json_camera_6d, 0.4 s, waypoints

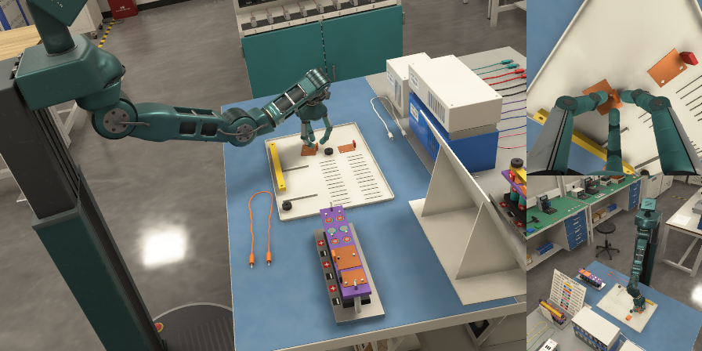R 169 -114 1591, 17 81 56, 35 49 -80, 25, tips 0 -20 153, 18 10 153, -18 11 153. Base. Camera 880, -18 -80 -57
{"arm": {"position": [0.169, -0.114, 1.591], "rotation": [0.922, -0.335, 0.195, 0.346, 0.486, -0.802], "gripper": 0.025, "thumb": [0.000, -0.020, 0.153], "index": [0.018, 0.010, 0.153], "middle": [-0.018, 0.011, 0.153]}, "base": [0.000, 0.000, 0.000]}

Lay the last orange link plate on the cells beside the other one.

{"arm": {"position": [0.171, -0.102, 1.599], "rotation": [0.921, -0.341, 0.189, 0.345, 0.490, -0.800], "gripper": 0.025, "thumb": [0.000, -0.020, 0.153], "index": [0.018, 0.010, 0.153], "middle": [-0.019, 0.011, 0.153]}, "base": [0.000, 0.000, 0.000]}
